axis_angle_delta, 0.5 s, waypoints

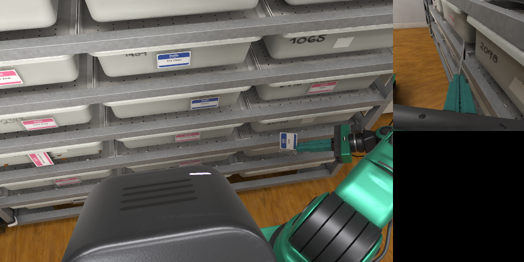R 681 -268 39, 34 80 -50, 91 -42 -5, 1. Camera 104 233 1054, 57 -12 -81, -18 -98 3

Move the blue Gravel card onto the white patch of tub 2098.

position: 3.6 -11.8 -1.6; rotation: 0.64 -0.61 -0.46 12.0; gripper: 0.0
